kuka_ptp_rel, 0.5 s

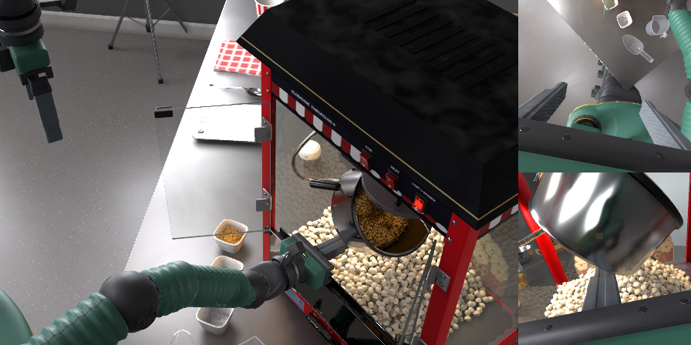R joints -18 78 0 58 12 -38 -8, 846 19 265, 97 18 -14, 18 -98 0, 0. L joints -3 -6 1 72 0 113 4, 338 182 673, 0 0 -100, 0 -100 0, 110. Torso joints 868. Base. Camera 263 -771 1395, 31 65 -70, 90 -44 -1

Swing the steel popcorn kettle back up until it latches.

R: PTP_REL {A1 7.59, A2 -5.58, A3 -0.62, A4 6.31, A5 -12.78, A6 -7.12, A7 9.68}
L: PTP_REL {A1 0.06, A2 -0.40, A3 -0.08, A4 0.35, A5 0.02, A6 -0.02, A7 -0.13}
